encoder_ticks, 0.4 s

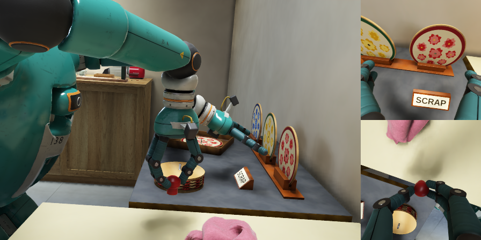R joints 114 80 -87 117 99 -79 -145, 458 -230 84, 0 0 -100, -90 -44 0, 20, tips 0 -20 144, 12 18 146, -12 18 146. L joints 116 39 -98 100 -152 79 23, 664 34 98, 88 8 -47, 11 -99 4, 126, tips 0 94 133, 12 -93 134, -12 -93 135. Torso joints 398. Base. Camera 486 -883 338, -3 98 -20, 100 5 6
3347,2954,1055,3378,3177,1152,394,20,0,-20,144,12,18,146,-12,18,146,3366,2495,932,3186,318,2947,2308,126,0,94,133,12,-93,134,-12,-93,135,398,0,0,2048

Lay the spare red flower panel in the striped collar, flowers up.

3347,2955,1056,3378,3178,1153,394,5,0,10,129,12,-7,134,-12,-8,134,3404,2376,775,3069,183,2928,2440,126,0,94,133,12,-93,134,-12,-93,134,398,0,0,2048
